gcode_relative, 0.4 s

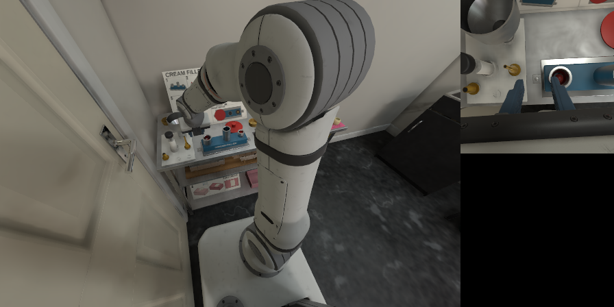R 527 155 128, 44 3 -90, 8 -100 0, 40. Camera -2 132 593, 62 -15 -77, -24 -97 0

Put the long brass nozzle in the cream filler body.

G91 G1 X11.4 Y44.9 Z-40.4 A-0.3 B-0.2 C9.9 S39.9
